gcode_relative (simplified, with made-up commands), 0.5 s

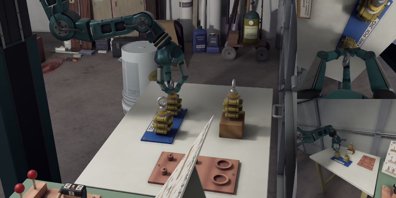R 496 142 107, 7 1 -100, -98 -17 -8, 14, tips 0 -14 152, 13 7 152, -15 9 152. Base. Camera 1071 -977 647, -47 78 -42, 87 49 -5

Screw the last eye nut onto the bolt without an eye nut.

G91 G1 X-1.3 Y-1.5 Z-0.9 A-0.6 B4.2 C-48.1 S0.1
M100 (thumb) 0.0 1.6 -1.1
M100 (index) -1.0 -1.0 -1.0
M100 (middle) 2.0 -1.0 -2.0
